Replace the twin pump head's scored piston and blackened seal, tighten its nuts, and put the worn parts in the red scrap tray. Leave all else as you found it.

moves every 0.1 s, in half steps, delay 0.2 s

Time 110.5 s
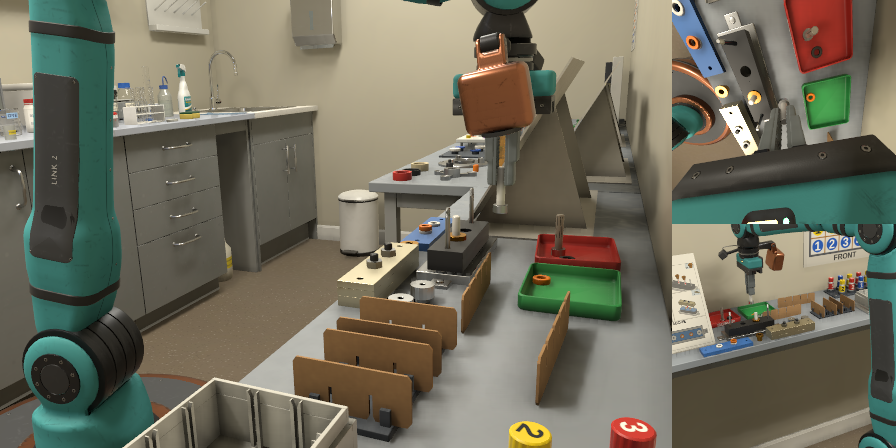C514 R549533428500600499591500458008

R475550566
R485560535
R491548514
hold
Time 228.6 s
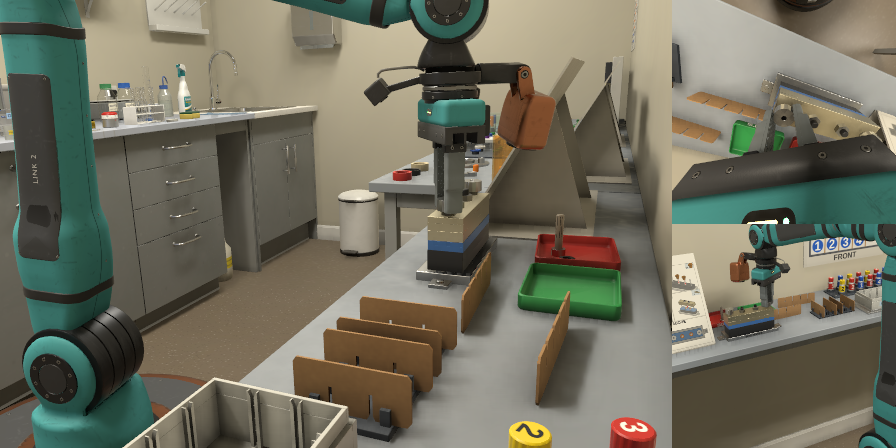C514 R533540423500600500497500600025

R497498501500658500500
R497498501500658500500
R497498501500656500500
R497498501500656500500
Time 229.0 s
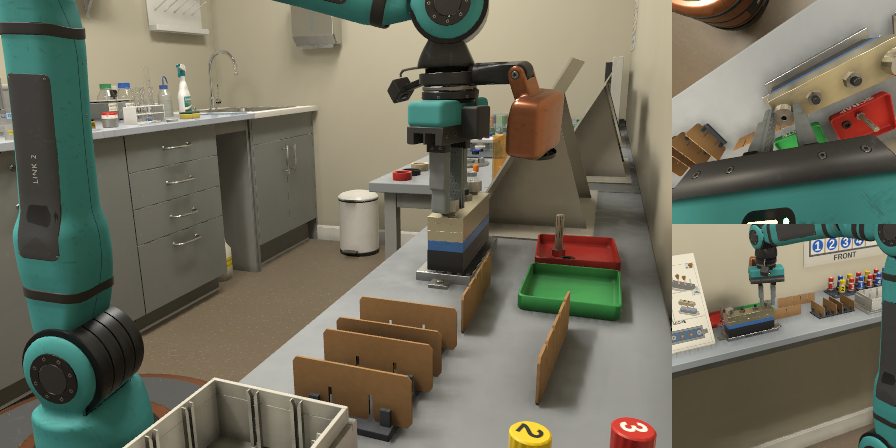C514 R533540423500600500572500570025

R497498501500656500500
R497498501500656500500
R497498501500656500500
R497498501500656500500
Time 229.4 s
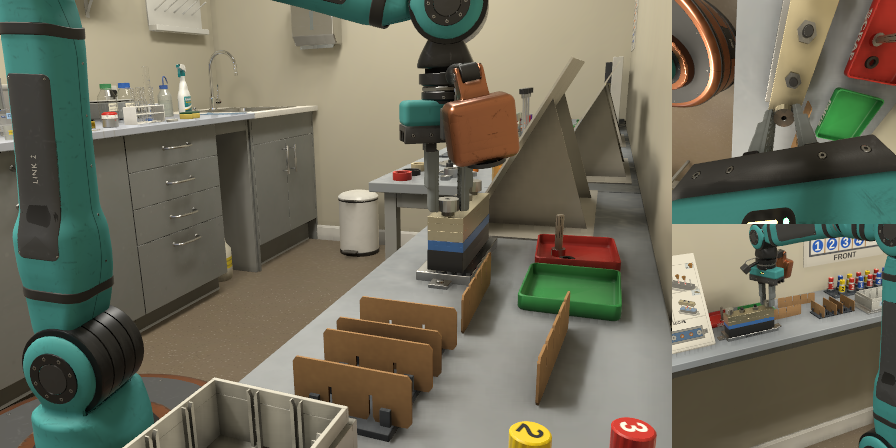C514 R533540423500600500600500494025

R497498501500658500500
R497498501500658500500
R497498501500650500500
R498498499500610500500
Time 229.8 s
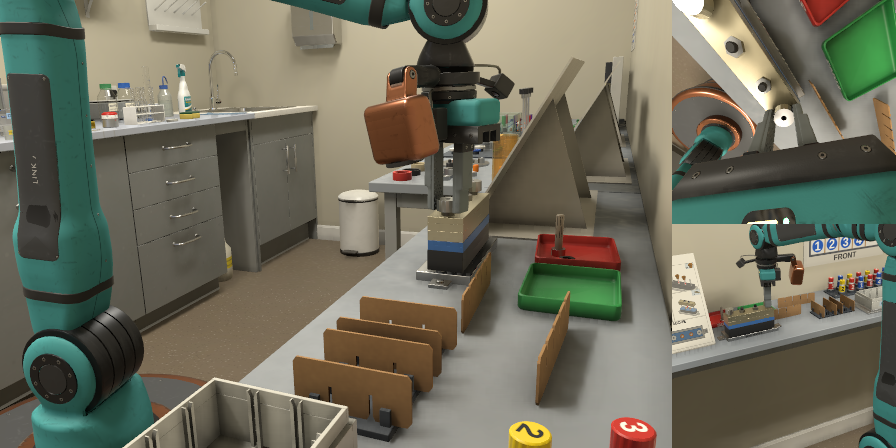C514 R533540423500600500562500422025

R498498499500564500500
hold
hold
hold
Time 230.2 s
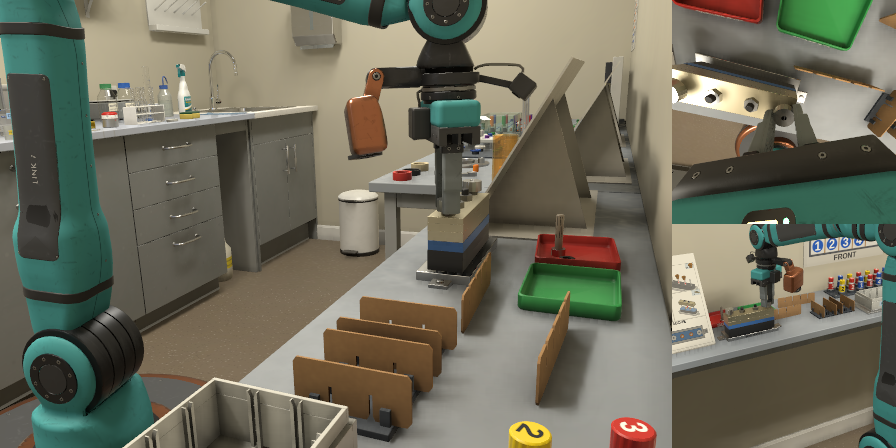C514 R533540423500600500501500400025

hold
R500498500500454500510
R500498500500408500507
R497498501500368500500
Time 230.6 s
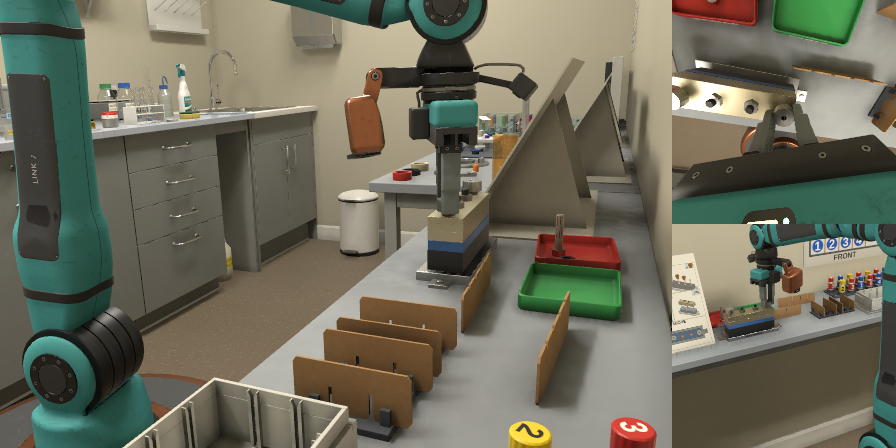C514 R533540423500600500498500400025

R497496501498352499500
R496496501498346499500
R497496501498344499500
R497498501500342500500
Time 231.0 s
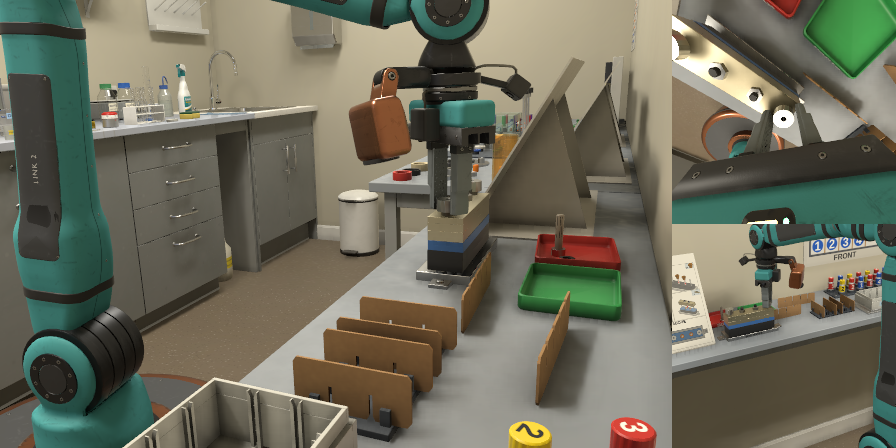C514 R533540423500600500551500414032

R497498501500342500500
R498498499500344500500
R496496499500344500500
R496496499501344498500
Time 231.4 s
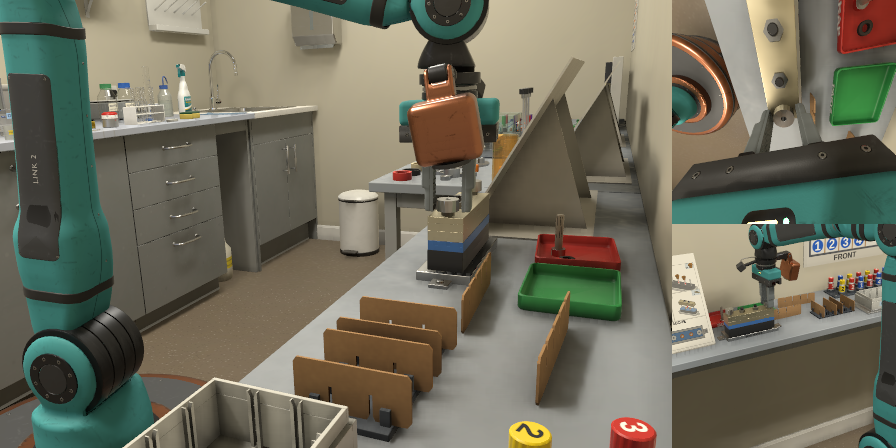C514 R533540424500600500598500480032

R496496501501344498500
R497498501501344498500
R497498501500344500500
R498498499500344500500
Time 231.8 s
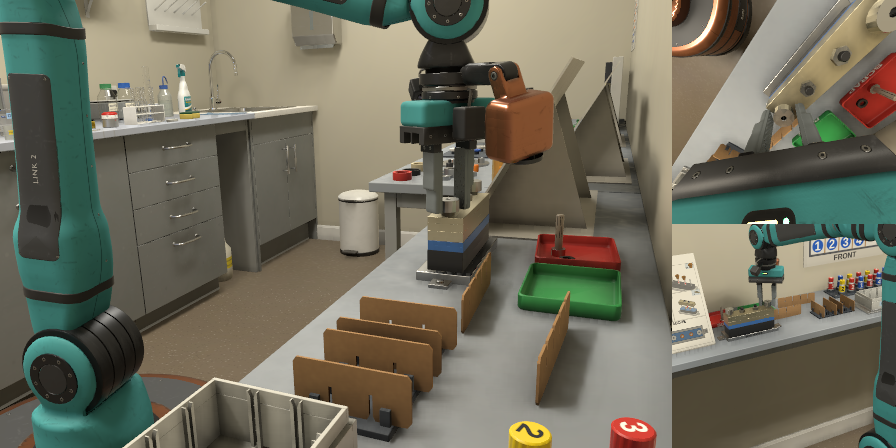C514 R533540423500600500581500559032

R498498499500342500500
R498496499500342500500
R498496499500344500500
R498496499500344500500
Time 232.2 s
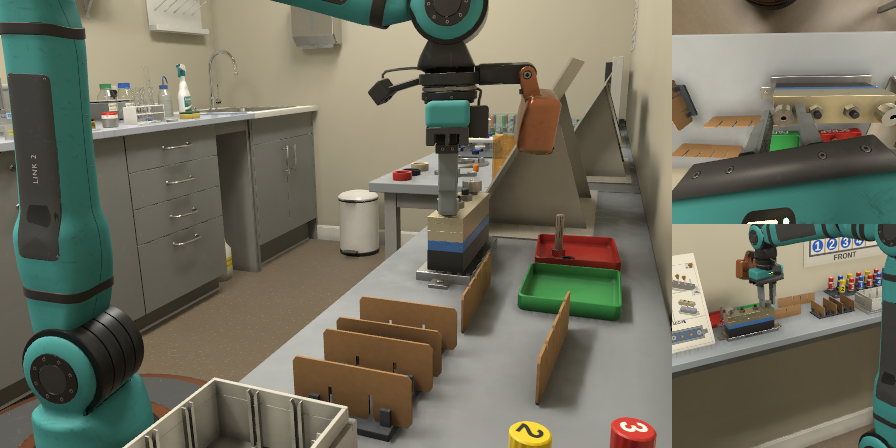C514 R533540424500600500511500599032

R498498499500344500500
R498498499500344500500
R497498501500344500500
R497498501500344500500
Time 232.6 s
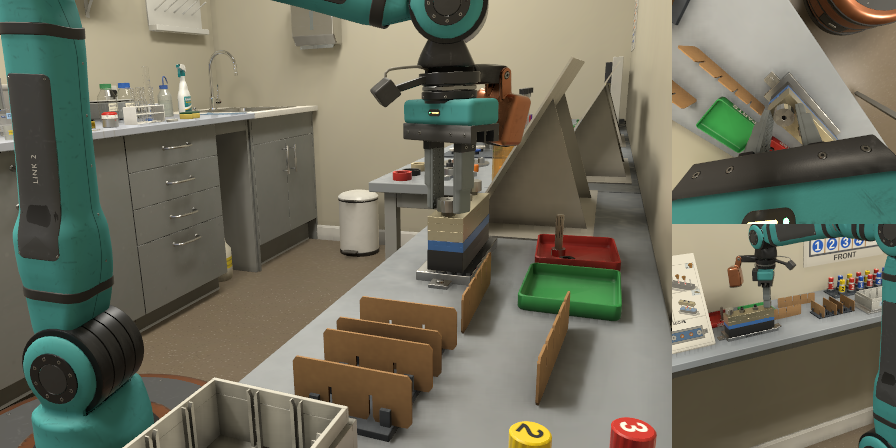C514 R533540423500600499434500575032

R497498501500358500485
R498498499500434500500
R498498499502522501500
R498498499502596501500
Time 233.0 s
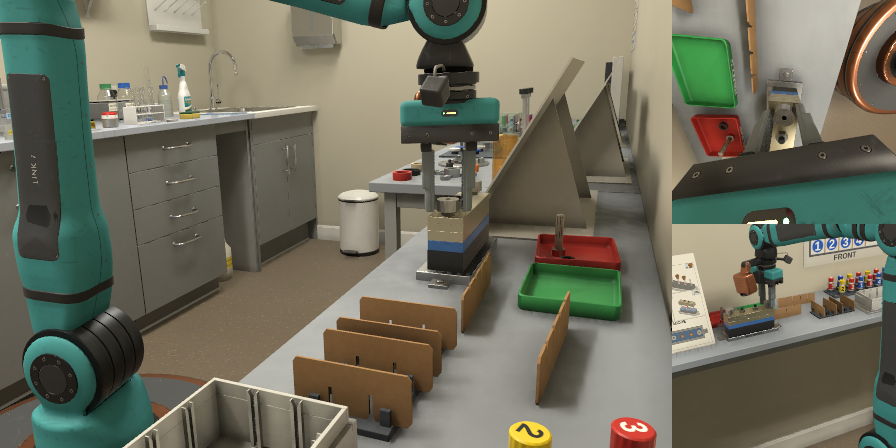C514 R533540424501600500400501502032

R498498499500632500500
R498498499500646500500
R498498499500650500490
R498498499500650500500
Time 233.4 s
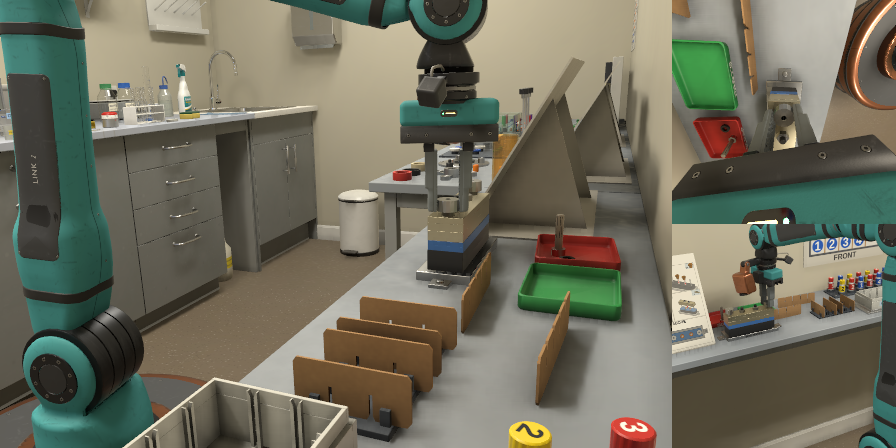C514 R533540424500600500403500525025

R498498499500650500500
R498498499500650500500
R498498499500650500500
R497498501500650500500
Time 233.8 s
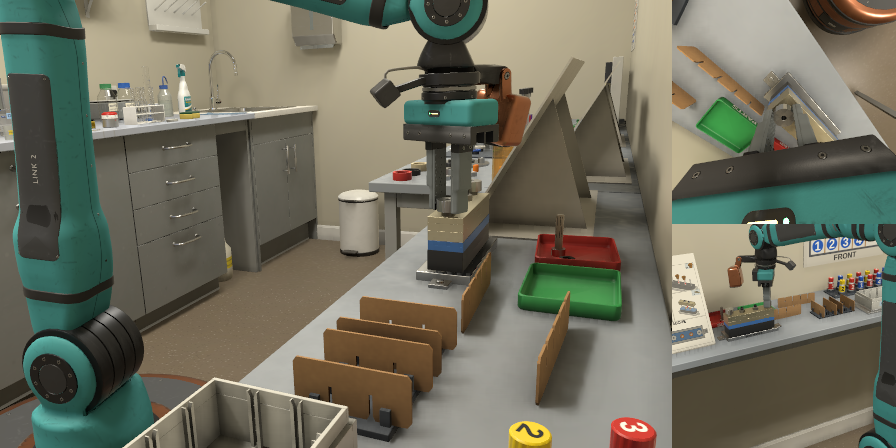C514 R533540424500600500451500587025

R497498501501650498500
R497498501501650498500
R496498501500644500500
R496498501500608500490
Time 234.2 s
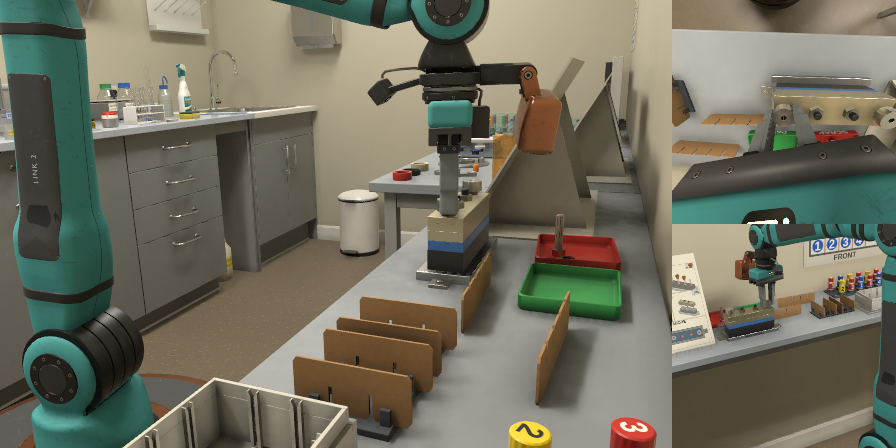C514 R533540423500600500527500596025

R497498501500566500500
hold
hold
hold
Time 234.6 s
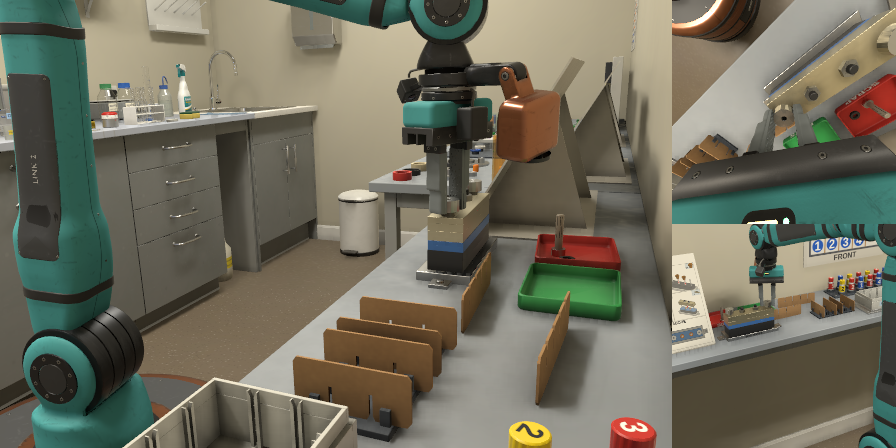C514 R533540423500600500578500562026

hold
hold
hold
R498496499500502500510
hold
